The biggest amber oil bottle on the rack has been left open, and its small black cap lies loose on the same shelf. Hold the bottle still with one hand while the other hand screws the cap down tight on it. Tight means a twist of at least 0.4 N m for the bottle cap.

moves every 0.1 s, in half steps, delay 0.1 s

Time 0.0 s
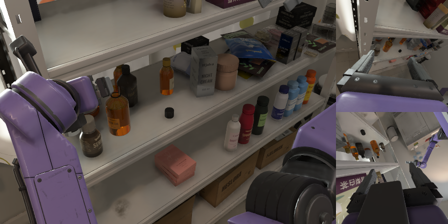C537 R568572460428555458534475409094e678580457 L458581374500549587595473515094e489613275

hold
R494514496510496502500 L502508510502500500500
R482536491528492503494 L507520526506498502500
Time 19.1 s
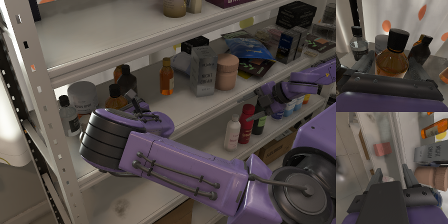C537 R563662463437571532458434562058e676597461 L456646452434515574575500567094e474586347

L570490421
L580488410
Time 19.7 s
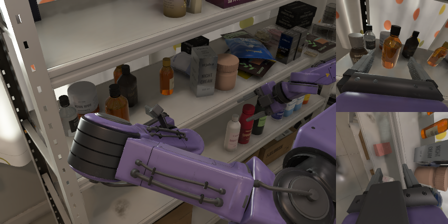C537 R563662463437571533458434562058e676597461 L474644432434515574575500566094e473581339

L511498485
hold
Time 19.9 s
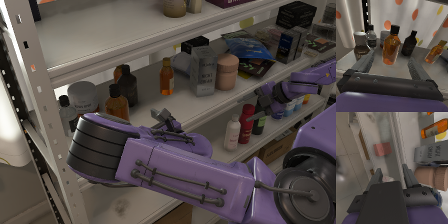C537 R563662463437571533458434562058e676597461 L478643428434515574575500566094e473581338

hold
hold
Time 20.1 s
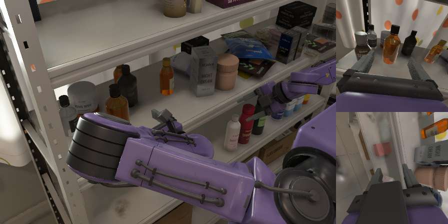C537 R563662463437571533458434562058e676597461 L478643428434515574575500567094e473581338

hold
hold
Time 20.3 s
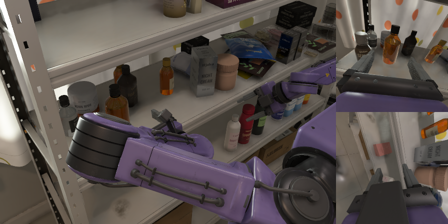C537 R563662463437571533458434562058e676597461 L478643428434515574575500567094e473581338

hold
hold
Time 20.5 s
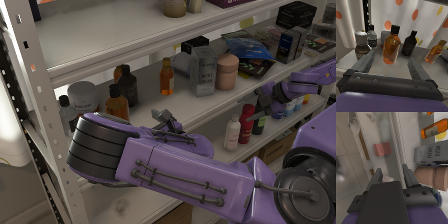C537 R563662463437571533458434562058e676597461 L478643428434515574575500567094e473581338

hold
L500500500
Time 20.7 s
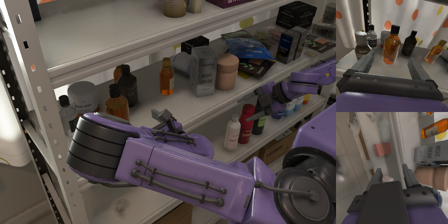C537 R563662463437571533458434562058e676597461 L478643428434515574575500567094e473581338

done
